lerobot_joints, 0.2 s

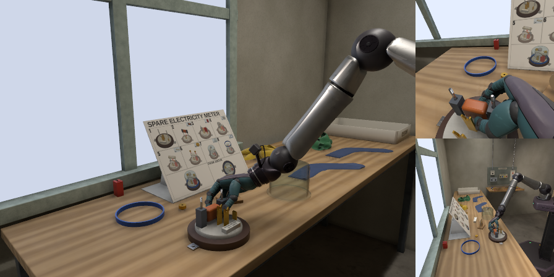R joints -28 68 17 81 -63 -25 80, 465 522 58, -37 60 -71, 84 54 3, 24, tips 16 26 124, 23 65 125, 7 65 126, -10 43 56, -22 41 51. Torso joints 734. Base. Camera -323 710 439, 95 -21 -21, -21 -98 -2
{"j1.pos": -28.0, "j2.pos": 68.3, "j3.pos": 17.5, "j4.pos": 81.2, "j5.pos": -63.4, "j6.pos": -24.7, "j7.pos": 80.3, "grip.pos": 25, "thumb_x.pos": 15.6, "thumb_y.pos": 25.6, "thumb_z.pos": 123.8, "index_x.pos": 22.6, "index_y.pos": 64.9, "index_z.pos": 125.2, "middle_x.pos": 6.6, "middle_y.pos": 64.5, "middle_z.pos": 125.6, "ring_x.pos": -10.3, "ring_y.pos": 43.0, "ring_z.pos": 56.1, "little_x.pos": -22.0, "little_y.pos": 41.4, "little_z.pos": 50.8, "t1.pos": 733.8, "forward.pos": 0.0, "left.pos": 0.0, "turn_left.pos": 0.0}

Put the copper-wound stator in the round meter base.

{"j1.pos": -28.0, "j2.pos": 68.1, "j3.pos": 17.5, "j4.pos": 81.3, "j5.pos": -63.4, "j6.pos": -24.5, "j7.pos": 80.4, "grip.pos": 31, "thumb_x.pos": 16.6, "thumb_y.pos": 21.4, "thumb_z.pos": 124.3, "index_x.pos": 22.6, "index_y.pos": 66.5, "index_z.pos": 125.3, "middle_x.pos": 6.2, "middle_y.pos": 65.5, "middle_z.pos": 125.8, "ring_x.pos": -10.7, "ring_y.pos": 42.5, "ring_z.pos": 55.7, "little_x.pos": -21.6, "little_y.pos": 41.4, "little_z.pos": 50.7, "t1.pos": 733.8, "forward.pos": 0.0, "left.pos": 0.0, "turn_left.pos": 0.0}
